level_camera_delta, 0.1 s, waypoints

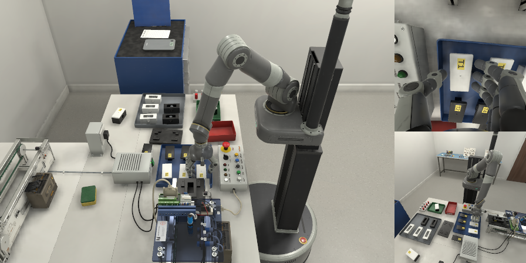R 15 1205 1156, 1 100 1, -100 1 -1, 59, tips 0 -43 176, 30 40 178, 0 40 178, -30 40 178. Base. Camera 1256, 0 64 77, 100 0 0

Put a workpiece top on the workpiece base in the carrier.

R500501499499500502499t500501500i500500500m500500500r500500500 B500500500
